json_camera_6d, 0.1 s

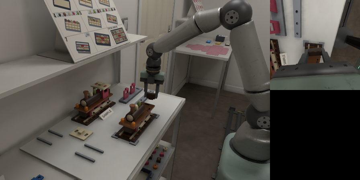R 80 24 1067, -4 90 43, 96 15 -23, 42. Base. Camera 591, 4 -90 -43
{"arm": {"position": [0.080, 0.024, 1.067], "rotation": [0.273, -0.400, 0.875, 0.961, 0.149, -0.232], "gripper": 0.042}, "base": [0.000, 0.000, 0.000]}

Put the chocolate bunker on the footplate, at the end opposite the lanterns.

{"arm": {"position": [0.066, 0.036, 1.053], "rotation": [0.396, -0.377, 0.837, 0.918, 0.200, -0.344], "gripper": 0.037}, "base": [0.000, 0.000, 0.000]}
